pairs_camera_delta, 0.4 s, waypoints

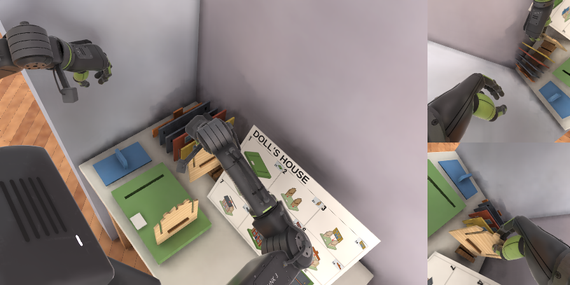R -21 0 960, 28 35 89, -65 -62 44, 1, tips 15 38 124, 24 55 125, 6 54 125, -10 42 56, -22 42 51. L -296 -152 818, -30 28 91, -79 46 -40, 18, tips 15 -30 125, 24 -63 125, 6 -63 125, -10 -41 66, -22 -39 60. Base. Camera 1744, 7 -58 -81

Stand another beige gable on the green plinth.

R: position x=-99 y=+22 z=-37 rotation rx=-1.6 ry=+3.0 rz=-3.0 grip=-1 thumb thumb_x=+1 thumb_y=+12 thumb_z=-4 index index_x=-1 index_y=-6 index_z=-3 middle middle_x=+0 middle_y=-6 middle_z=-3 ring ring_x=+0 ring_y=+0 ring_z=+0 little little_x=+1 little_y=-1 little_z=+1 | L: position x=-17 y=+20 z=-58 rotation rx=-8.1 ry=+4.4 rz=-3.8 grip=-1 thumb thumb_x=+0 thumb_y=+0 thumb_z=+0 index index_x=+0 index_y=+0 index_z=+0 middle middle_x=+0 middle_y=+0 middle_z=+0 ring ring_x=+0 ring_y=+0 ring_z=+0 little little_x=+0 little_y=+0 little_z=-1 | base forward=+0 left=+0 turn_left=+0.0
